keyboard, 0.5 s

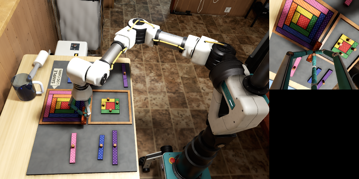R -142 875 560, -1 100 0, 100 1 7, 9, tips 0 -12 199, 9 5 200, -9 6 200. Base. Camera 953, 9 77 64, 99 -11 0

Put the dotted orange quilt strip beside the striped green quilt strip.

> d37 f8 w60 x9
